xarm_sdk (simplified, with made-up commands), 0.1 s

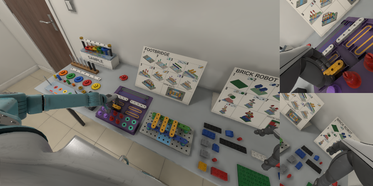R 383 -294 253, 0 0 -100, 100 0 0, 96, tips 15 -12 123, 21 106 124, 4 106 125. L 423 375 22, 3 0 -100, -100 -1 -3, 21, tips 15 -28 124, 24 -65 125, 7 -65 125. Base. Camera 109 33 669, 58 28 -77, 43 -90 0
right.set_servo_cartesian([382.6, -294.3, 253.5, -180.0, 0.0, 90.0])
right.set_gripper_position(850)
right.move_thumb(15.0, -12.0, 123.1)
right.move_index(21.2, 105.6, 124.3)
right.move_middle(4.0, 106.3, 125.3)
left.set_servo_cartesian([422.9, 374.8, 22.0, -178.2, -0.1, -89.4])
left.set_gripper_position(189)
left.move_thumb(15.1, -28.3, 124.3)
left.move_index(23.7, -64.5, 125.3)
left.move_middle(6.8, -64.9, 124.9)
base.move(0.0, 0.0, 0.0)

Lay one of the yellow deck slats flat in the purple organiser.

right.set_servo_cartesian([382.7, -294.4, 253.2, -180.0, 0.0, 90.0])
left.set_servo_cartesian([422.8, 375.0, 20.9, -178.1, 0.0, -89.5])
left.set_gripper_position(214)
left.move_thumb(15.1, -26.3, 124.3)
left.move_index(23.7, -66.6, 125.3)
left.move_middle(6.8, -66.9, 124.9)
